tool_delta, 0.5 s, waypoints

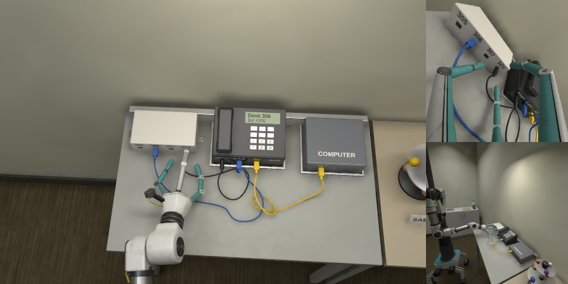R -95 1198 462, 10 37 92, 94 -35 3, 71, tips 0 -42 199, 36 21 200, -36 21 199. Base. Camera 1248, -1 92 40, 100 1 0

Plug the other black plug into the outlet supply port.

R555518423510486491504t500498500i502501500m498501500 B500500500
